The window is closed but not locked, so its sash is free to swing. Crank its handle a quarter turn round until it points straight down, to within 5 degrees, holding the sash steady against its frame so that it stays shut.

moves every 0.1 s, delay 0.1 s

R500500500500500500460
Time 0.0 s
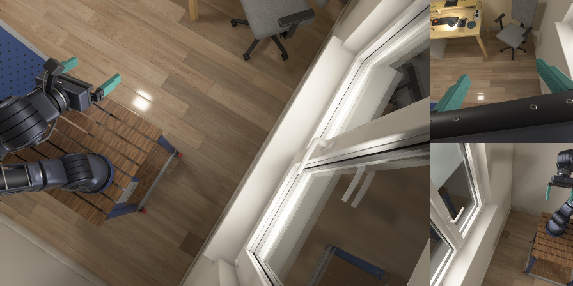C581 R428668324535561571592493461110e299685248

R507502497498502499460
R517505494494505498460
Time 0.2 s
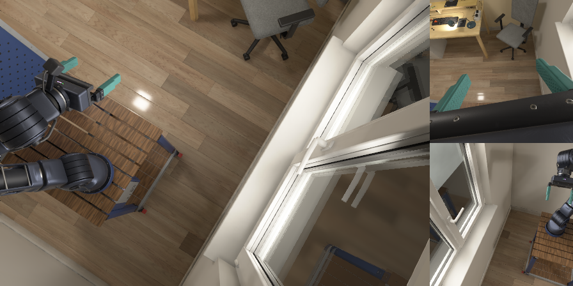C581 R428668324535561571592492461106e299685248

R532508489489508497465
R545511485485511495500
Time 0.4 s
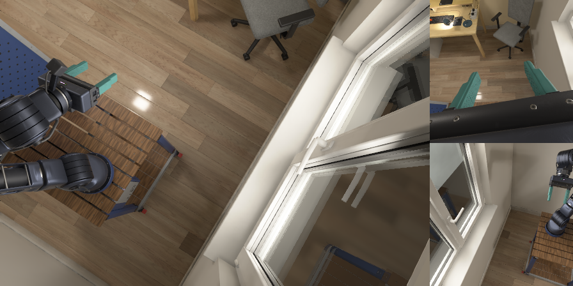C581 R431669322538563568590490459070e300685250

R555514481482513494500e523488526
R561516478481515493500e527488526
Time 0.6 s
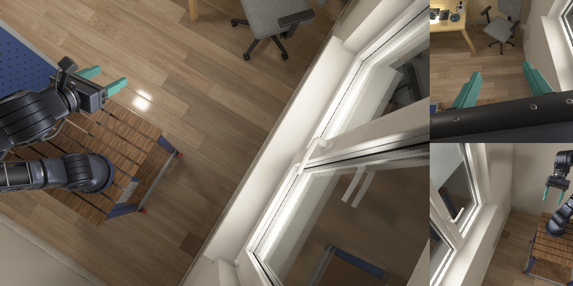C581 R439671320544568559587484454061e302683253

R564516477480515493500e532487525
R567516475480514494500
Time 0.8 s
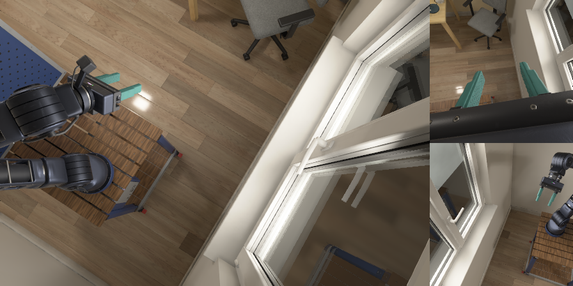C581 R446673317549571551584477451060e307681258

R569516475481513494500
R569516475482512494500
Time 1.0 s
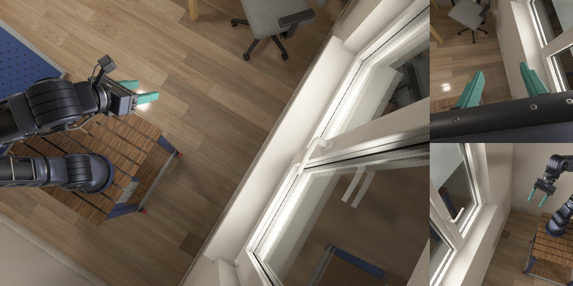C581 R460676312556575535578467446060e312679262

R569516476483511494500
R569516476483510495500
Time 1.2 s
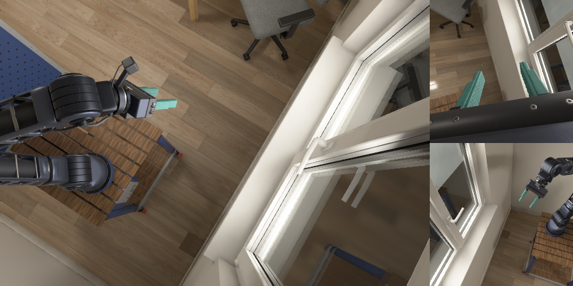C581 R471679308561576524573459445060e319677266

R569516476485508496500
R568516476486507496500
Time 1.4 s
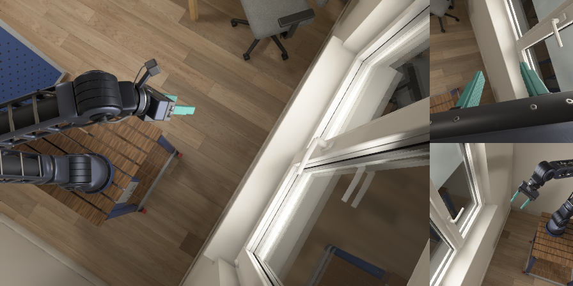C581 R480681305563576515569453445060e327675269

R568516477487506496500
R568516477488505497500
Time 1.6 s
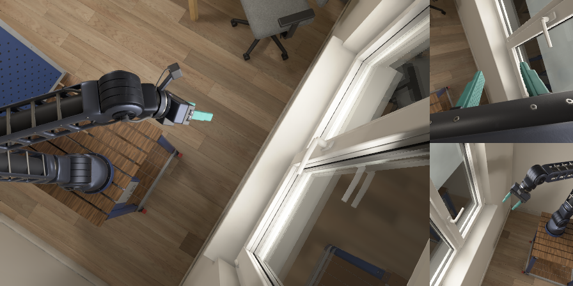C581 R491683301565576507566448447060e336674271

R568516479489503497500
R568516478490502498500
